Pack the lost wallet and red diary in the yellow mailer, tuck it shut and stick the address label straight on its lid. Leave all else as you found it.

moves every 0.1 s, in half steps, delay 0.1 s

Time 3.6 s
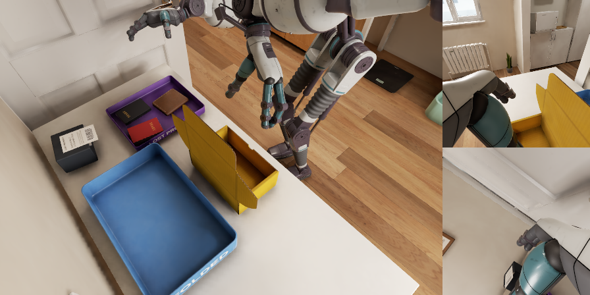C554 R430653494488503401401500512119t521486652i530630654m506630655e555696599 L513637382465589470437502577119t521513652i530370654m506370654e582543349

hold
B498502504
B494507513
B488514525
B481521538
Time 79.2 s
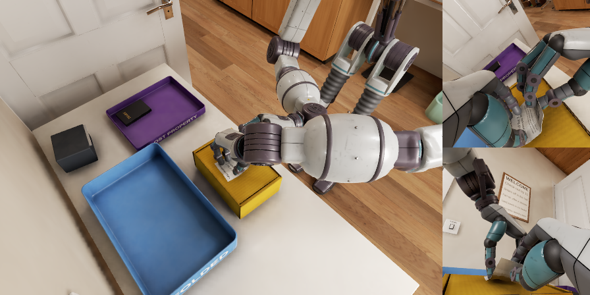C554 R514677377426540446446416511005t520550652i530571653m506579653e561697518 L501680367492600496559501420030t522468653i530418654m506417655e629622341

R500498500t501499500i500502500m500502500 Li500496501
R500494500i500501500m500501500
R499492498m500499500 Li500496501
R499490498t502501499m500498500
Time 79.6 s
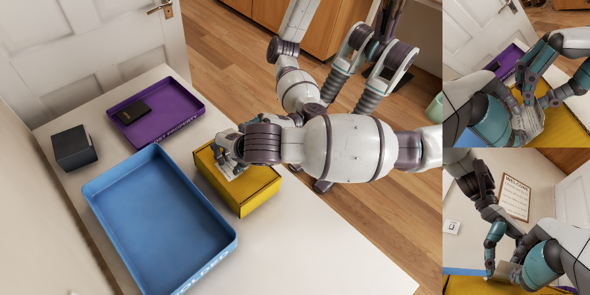C554 R514676377426540446446416511009t520547653i530573653m506580653e561697518 L501680367492600496559501420030t522468654i530418654m506417655e629622341

R504492502m500497500 Li500495501
R513496508t502502499m500497500
R523498516t502502499m500497500e506504513
R529496526m500497500e507504522 Lt499500500i500499501
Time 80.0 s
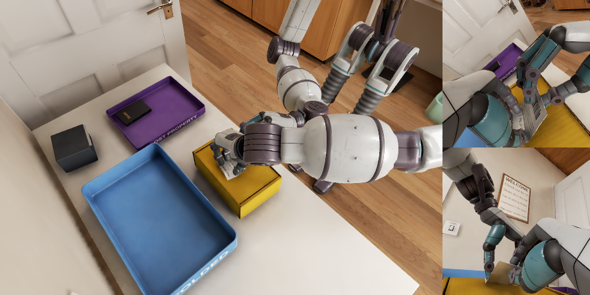C554 R516675379426540446446416511007t522548652i530573653m506577653e561697519 L501680367492600495559501420032t522467653i530413655m506417655e629622341

R528492539t500502500m500497500e509506532 Li500502500
R518484560502500499500e502504554 Li500503500
R498478580504500499500t499498501i500501501e488500575 Li500503499
R468474589506496498500t499493501i500502501m500501501e467492591
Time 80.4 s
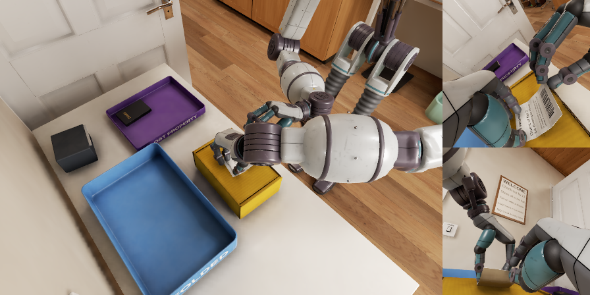C554 R520672391426542446446417510004t522549652i530573654m506574653e562698530 L501680367492600495559501419032t521468653i530415655m506417655e629622341

R445478591509494499500t499492501i500502501e453482603 Li500503499
R437478593511492498500e445472606
R435478591511492498500t500497500i500501500e444462607
R437480590511494498500i500501500e443456605
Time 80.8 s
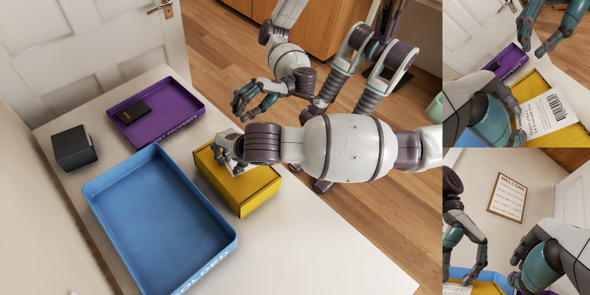C554 R508667410430547446444417500013t521541653i530575654m506575654e551692552 L501681367492600495559500420030t521467653i530417654m506417655e629622341

R445482580511494498500e448454595
R458488559506496498500t500499500e463462570
R473490535504498499500
R488496515 L502504499t500499500
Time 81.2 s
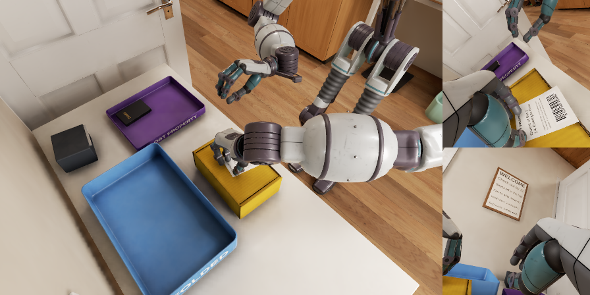C554 R500665423433550445443418494014t521541653i530575654m506575654e543685567 L501681367492600495559500420030t521468653i530418654m506417655e629622341

hold
hold
hold
Li500499500
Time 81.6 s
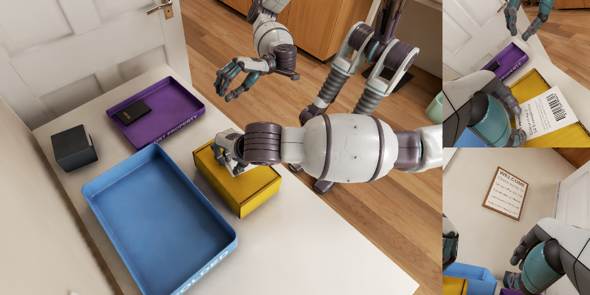C554 R499664424433551446443418494015t521540653i530575654m506575654e542684569 L501681367492600495559500420030t521467653i530418654m506417655e629622341

Lt501500499
L498504497500498500500
L493504493500496500500
L491504489500492500500i500499501
L488504486500488500500t500501501
L486504483500486500500
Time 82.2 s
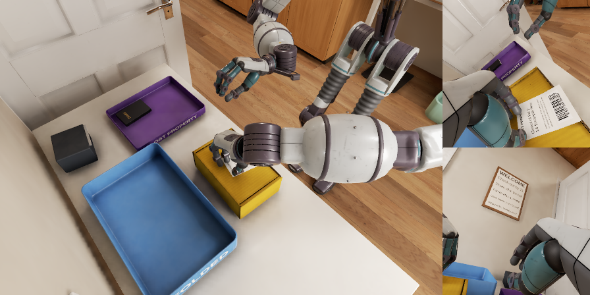C554 R499664424433551446443418494015t521540653i530575654m506575654e542684569 L500681366493600495562501421030t522467652i530417654m506417655e629622341

L486504483500486500500
L487504484498488501500e498492497
L489504488498490501500
L493504490500492500500
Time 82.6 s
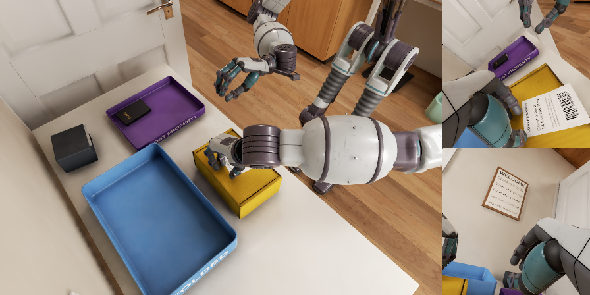C554 R499664424433551446443418494015t521540653i530575654m506575654e542684569 L497680363493600495569501427031t522468653i530417655m506417655e628621341

hold
Lt499500500i499499500
L499506498497500499500
hold
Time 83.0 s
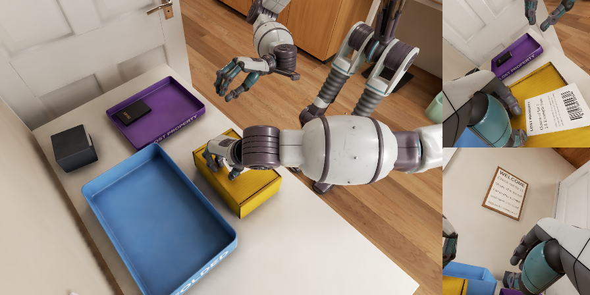C554 R499664424433551446443418494015t521540653i530575654m506575654e542684569 L496680362493600495571501430030t522467653i530417655m506417655e628620341

Lt499500500
Rt500499500i500501500m500502500 L498504497i500498500
R506504491t500495500i500505500m500505500 L499494496t499504500i500494500m500496500
R516508480501502497500 L501480497500498500500t499508500i500489500m500493500
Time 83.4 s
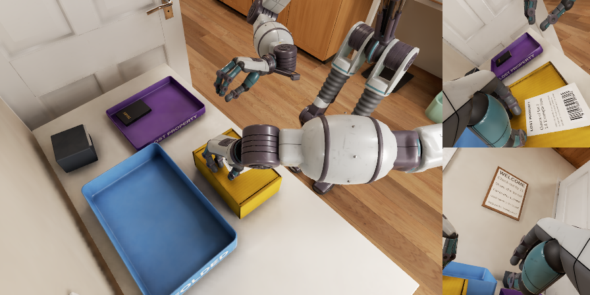C554 R499664424433551446443418494016t521540653i530576654m506576654e542684569 L496680362493600494571501430031t521467653i529417654m506417655e628620341

R535516462504506495500 L505470497507488500500t500511500i500488500m500490500
R554522445507510493500e544542418 L514472493518474498500t500511500i500490500m500489500
R567526431507512493500e555546399 L523482492524464496500t501511500i500491500m500489500
R572528424506512491500e562542391 L527490490527460497500t501511500i500491500m500489500
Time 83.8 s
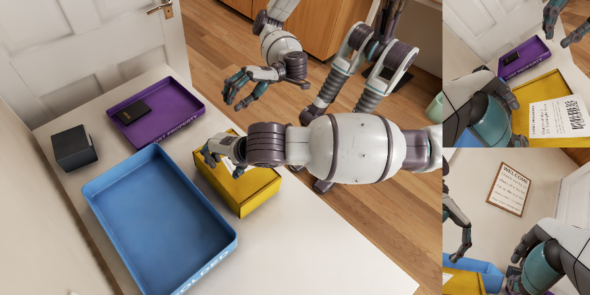C554 R508668415432555451439421494024t521536653i530580654m506580654e548690558 L498675361495600501579505439055t521479653i530403655m506405655e631619339

R572532424508510490500e568538393 L525494491527458497500t501510500i500492500m500491500
R567532424508510490500e567528395 L524494489528458496500t500506500
R553532429508510490500e560520402 L525496491528458496500
R537532430506510491500e547510411 L526494492527460497500
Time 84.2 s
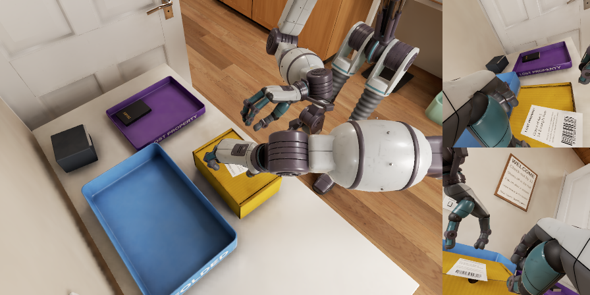C554 R523676397433563461433426496024t521535653i530580654m506580654e565699530 L504673360495597522595511472075t521490654i530395655m506395655e644620337

R519532435506508494500 L526496492527460497500
R506528441504506495500 L525496491527458497500
R493520457504504495500 L522508493527460497500
R480508473 L518520495525464498500
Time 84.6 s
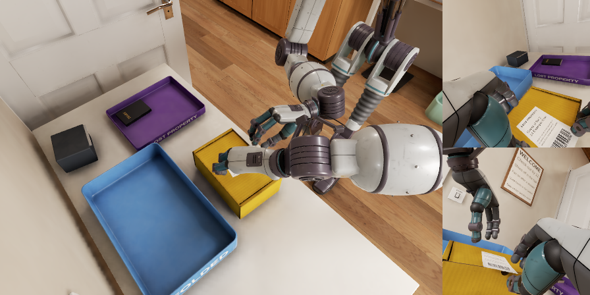C554 R525682386433566466430428497024t521535653i530580654m506580654e570699518 L509672358489593536599511500075t521490654i530394655m506394655e652620336

R478500486 L511532498518472498500e527508501
R484492494 L504536499511482498500e514508503
R491486497 L500534500506490498500e505510504
R496482498 L500526500
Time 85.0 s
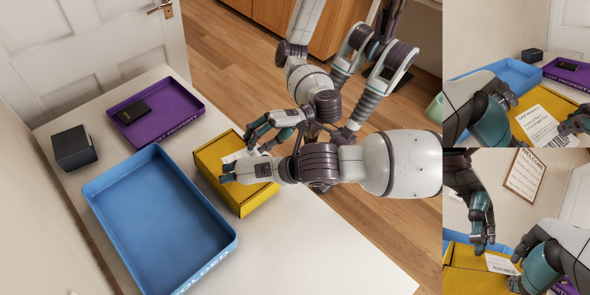C554 R521681383434567466430429497024t521535653i530580654m506580654e569698513 L510679358484588545598508520075t521490654i530394655m506394655e659623336

R498482497 L500514500
R493484497 Lm500498500
R489488495e488496493
R487492494e486496493
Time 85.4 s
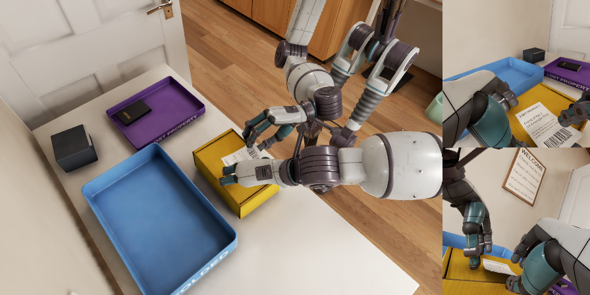C554 R520677383434567466430429497024t521535653i530580654m506580654e568698512 L510680358482588545597509521076t521490653i530394655m507394654e659624337

R486494493 Lm499499501
R488498493 Lm498498501
hold
R496500498
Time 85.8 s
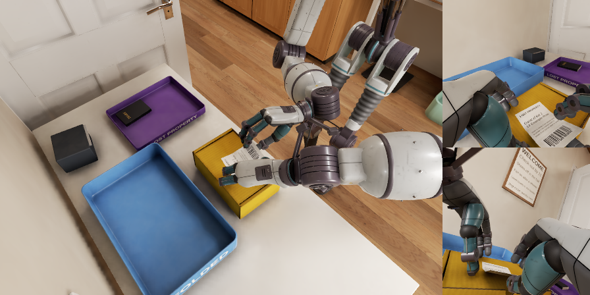C554 R518676382434567466430429497024t521535653i530580654m506580654e566697511 L510680358482588545597509520076t521490653i530394655m507395654e659624337

hold
Lm498497502
hold
hold
hold
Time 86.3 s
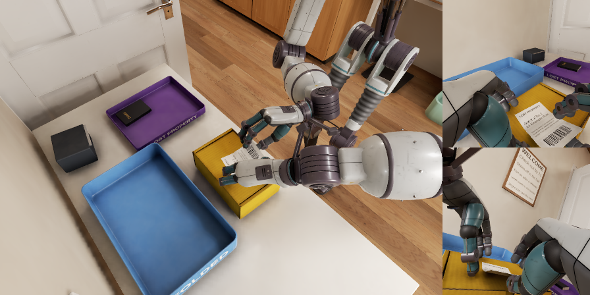C554 R518676382434567466430429497024t521535653i530580654m506580654e566697511 L510680358482588544597510520076t521490653i530394655m506395654e659624337

hold
hold
Rt500502500i500498500m500498500 Lm498496501
Rt500505500i500495500m500496500
hold
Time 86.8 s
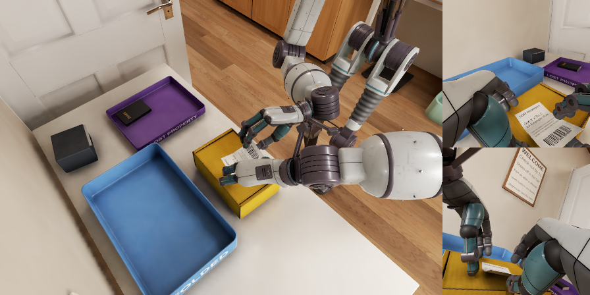C554 R518676382434567466430429497023t521536653i530579655m506579654e566697511 L510680358482588544597510520076t521490653i530394655m506395654e659624337

Rt500504500i500495500m500496500
Rt500504500i500495500m500496500
Ri500495500m500496500 Lm498496501
Rt500504500i500495500m500496500
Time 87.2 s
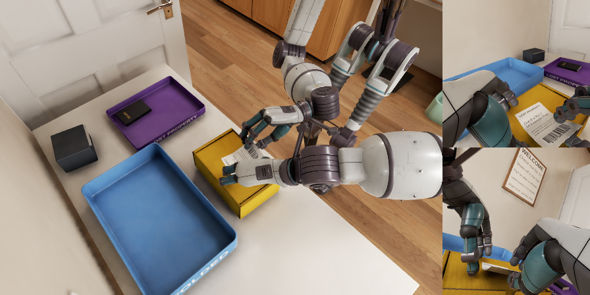C554 R518676382434567466430429497012t521542653i530573655m506574654e566697511 L510680358482588544597510520076t521490653i530394655m506394654e659624337

Rt500504500i500495500m500496500 Lm498495501
Rt500504500i500495500m500496500
Rt500504500i500495500m500496500
Rt500504500m500496500
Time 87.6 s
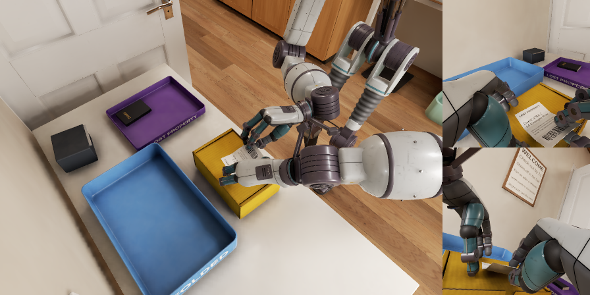C554 R518676382434567466430429497001t521547653i530567655m506569654e566697511 L510680358482588544597510520076t521490653i530394655m506394654e659624337

Rt500504500m500496500
Rt500504500
Rt500504498i500495498m500500499
Rt501508497i500492497m500499499
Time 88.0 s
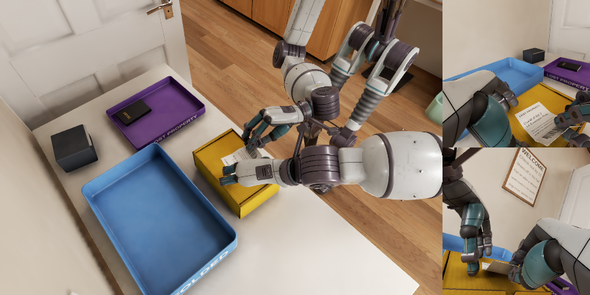C554 R518676382434567466430429497000t521548654i530566655m506566654e566697511 L510680358482588544597510520076t521490653i530394655m506394654e659624337

Rt501511495i500490496m500498498
R498500497i500492497
R495494496t501511496i499491497m500497499
R492486496t501511497
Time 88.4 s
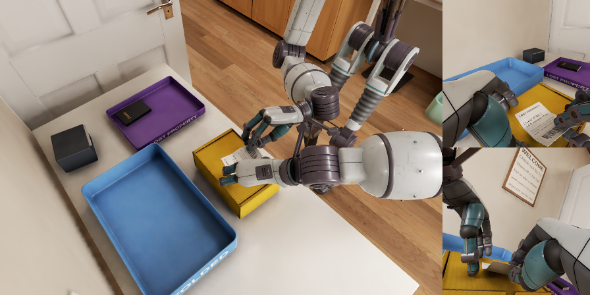C554 R517676381434567466430429497000t521549652i530564655m506566653e566697510 L510680358482588544597510520076t521490653i530394655m506394654e659624337

R491484494t501511497
R492486496t502513496 Lm499495501
R492488496i500490496
R495488496t502514495m500497499
